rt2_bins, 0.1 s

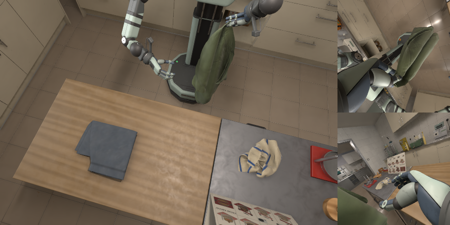R 595 -121 295, -26 94 -23, 96 26 0, 56, tips 12 5 105, 17 74 106, 3 73 105, -11 74 102. L 477 79 518, -3 -80 -59, 66 -46 59, 0, tips 18 -37 104, 19 -46 107, 4 -32 102, -10 -38 102. Base. Camera 1171 -28 1142, -37 -6 -93, -23 97 3

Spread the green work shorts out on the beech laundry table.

0 126 128 124 128 128 128 78 128 128 128 128 128 128 128 128 128 128 128 128 126 130 119 128 129 120 255 128 128 128 128 128 128 128 128 128 128 128 128 128 128 128
